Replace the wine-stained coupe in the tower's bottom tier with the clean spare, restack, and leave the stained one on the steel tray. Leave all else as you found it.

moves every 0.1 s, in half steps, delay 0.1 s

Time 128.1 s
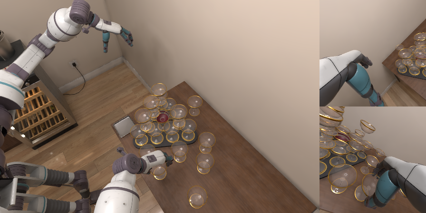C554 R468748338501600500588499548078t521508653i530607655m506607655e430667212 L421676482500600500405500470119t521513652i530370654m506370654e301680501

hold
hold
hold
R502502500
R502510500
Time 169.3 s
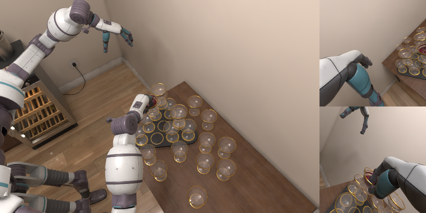C554 R454715405517590540534456583000t522544653i533561654m506567654e436709250 L421676482500600500405500470119t521513652i530370654m506370654e301680501

R380496508500482500500
R380504508500480502500e492522513
R382516508500480502500t505527489i495483492
R392536506500480502500
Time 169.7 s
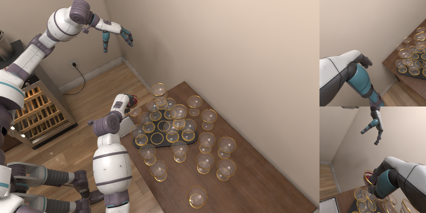C554 R433714407513590542525456586000t522544653i533561654m506567654e435712252 L421676482500600500405500470119t521513652i530370654m506370654e301680501

R402556505500482500500
R420582505498482502500
R440598504500486502500
R464606503500490502500t504529489i493484492m501491495
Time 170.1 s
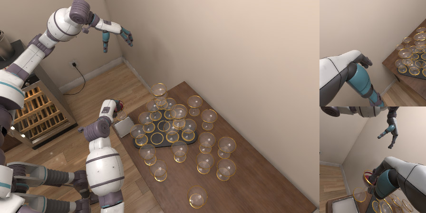C554 R411727408506590543513457589000t523542653i536560653m506567654e430720253 L421676482500600500405500470119t521513652i530370654m506370654e301680501

R480604501
R492580499500498500500
R496552499i500485494
R500524500
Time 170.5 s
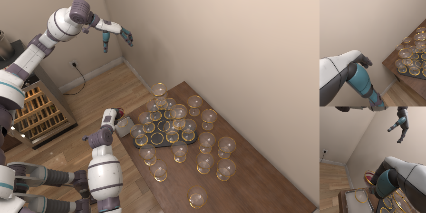C554 R407745408505590543510457589000t520544652i527562654m507566653e423729250 L421676482500600500405500470119t521513652i530370654m506370654e301680501

hold
hold
hold
hold
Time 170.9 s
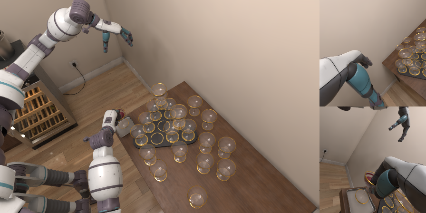C554 R407748408504590543510457589000t520544652i527563654m507566653e421730249 L421676482500600500405500470119t521513652i530370654m506370654e301680501

R505498495
R513498492
R517500490
R515500490
R509500495
